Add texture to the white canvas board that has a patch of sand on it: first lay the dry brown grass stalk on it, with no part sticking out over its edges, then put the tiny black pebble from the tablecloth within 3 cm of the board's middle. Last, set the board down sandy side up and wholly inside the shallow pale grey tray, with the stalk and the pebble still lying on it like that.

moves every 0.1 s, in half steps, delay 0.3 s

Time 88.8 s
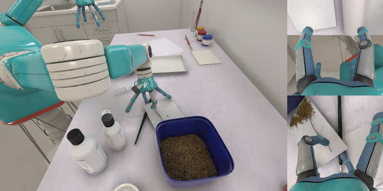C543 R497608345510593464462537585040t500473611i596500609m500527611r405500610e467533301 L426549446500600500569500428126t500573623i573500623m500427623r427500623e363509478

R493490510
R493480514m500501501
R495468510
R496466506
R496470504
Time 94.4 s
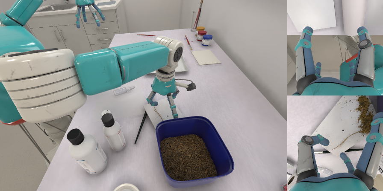C543 R509599340497600503407498463043t500472612i596500609m500528612r405500610e459532291 L426549446500600500570500428126t500573623i573500623m500427623r427500623e363509478

Rt500478500m500522499
Rt500490498
hold
hold
R500504496m500501500
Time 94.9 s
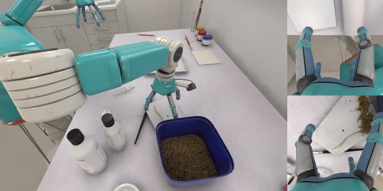C543 R509599340497600503407498463126t500429624i596500609m500571624r405500610e459532291 L426549446500600500570500428126t500573623i573500623m500427623r427500623e363509478

R502512492
R503520486500502500500
R503524484
R505526480
R507526480
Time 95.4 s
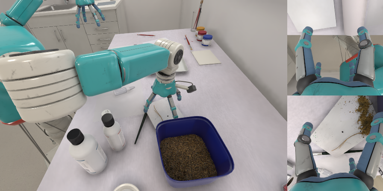C543 R510602339497600503407498464126t500427623i596500609m500573623r405500609e459532291 L426549446500600500570500428126t500573623i573500623m500427623r427500623e363509478

R507522480
R505518484
R501514488502502500500
R500510492
R500504494
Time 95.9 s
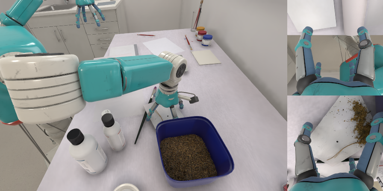C543 R512609334497600503407498464126t500427623i595500610m500573623r405500609e459533290 L426549446500600500570500428126t500573623i573500623m500427623r427500623e363509478

Ri503500497
Ri504500497
hold
hold
Ri503500497
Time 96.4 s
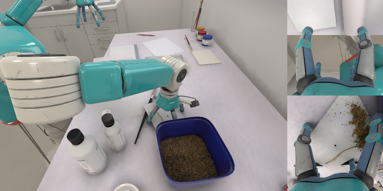C543 R512611333497600504406498465126t500427623i594500610m500573623r405500609e459533290 L426549446500600500570500428126t500573623i573500623m500427623r427500623e363509478

Ri503500497
R500500500i503500497
hold
R498500500
R498500498i502500498
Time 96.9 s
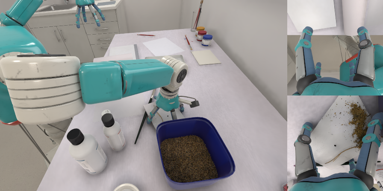C543 R512611333497600504406498465126t500427623i595500610m500573623r405500609e459533290 L426549446500600500570500428126t500573623i573500623m500427623r427500623e363509478

R498502498
hold
R500498500500500500500
Rt500501501
hold
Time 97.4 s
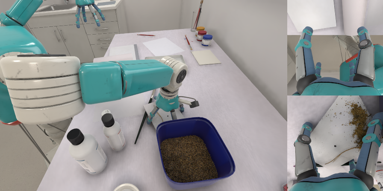C543 R512611333498600504406499465126t500427623i595500610m500573623r405500609e459533290 L426549446500600500570500428126t500573623i573500623m500427623r427500623e363509478

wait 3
R498498498t500503500i501500499m500497500r499500499
Rt500505500m500495500
hold
R498498500498500502500t500505500m500496500
Rt500502501m500498501
Rt500505502i499500500m500495502r501500500
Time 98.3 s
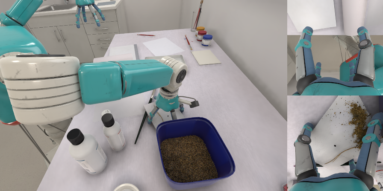C543 R512611333498600504406499465126t500430623i595500610m500569623r405500610e459533290 L426549446500600500570500428126t500573623i573500623m500427623r427500623e363509478

Ri498500501r502500502
Rt500506501i498500502m500494501r503500502
Ri499500501
Rr501500501
Ri499500501r504500503
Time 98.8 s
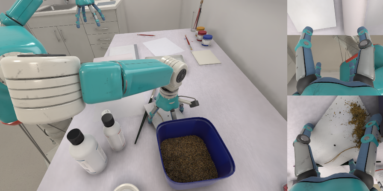C543 R512611333497600503406499465124t500430623i592500612m500568624r408500612e459533290 L426549446500600500570500428126t500573623i573500623m500427623r427500623e363509478

Rt500505502
Rr502500501
R500496498r501500501
R500492498r502500501
R500490500
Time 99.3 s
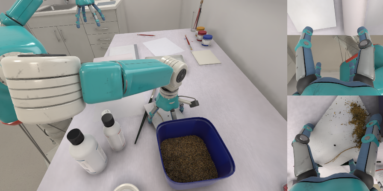C543 R512611333497600503406498465124t500430623i592500612m500567623r411500614e459533290 L426549446500600500570500428126t500573623i573500623m500427623r427500623e363509478

R498490500r501500501
R498488502r503500502
R498486502
R498484504r501500500
R496482506500498496500r502500501
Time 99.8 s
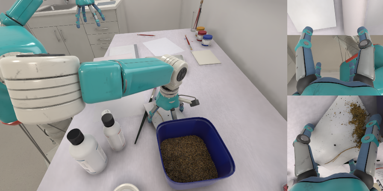C543 R512610333497600503406498465124t500431623i592500612m500568623r410500614e459533290 L426549446500600500570500428126t500573623i573500623m500427623r427500623e363509478

R494480508498496494500
R493476512498496492500
R491472519498494492500
R491474519498492496500
R491482517500490500500
